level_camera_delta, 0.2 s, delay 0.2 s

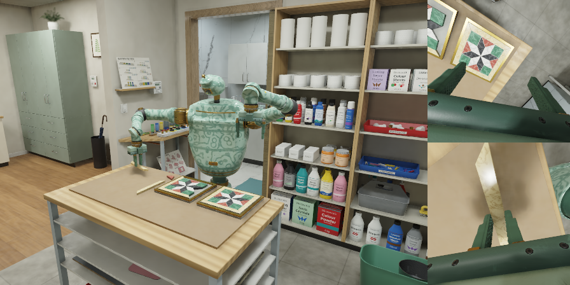R -479 611 1776, 0 100 0, 76 0 66, 22. L 177 337 1398, 0 100 0, 96 -1 -28, 110. Base. Camera 1555, 0 26 97, 100 0 0

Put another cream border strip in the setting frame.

R589490445500492500492 L500501499 B500500500
